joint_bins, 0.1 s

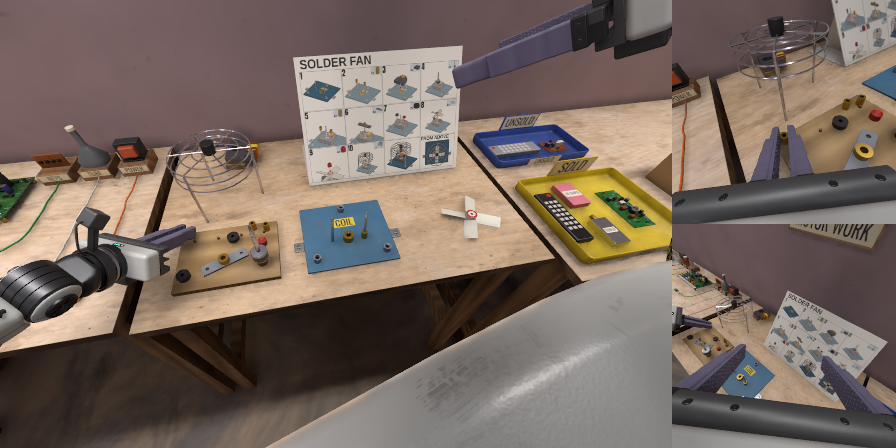R joints 19 61 40 123 -92 100 4, 426 -394 360, 77 29 -57, 36 -93 0, 128. L joints 57 47 -78 97 43 -26 -153, 614 108 35, 66 -52 -55, -62 -78 -1, 13. Torso joints 317. Base. Head -25 50. Camera 140 -32 502, 59 -27 -76, -42 -91 0

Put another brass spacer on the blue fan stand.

128 128 128 128 128 128 128 255 132 130 128 132 130 124 129 17 128 128 128 128 128 128
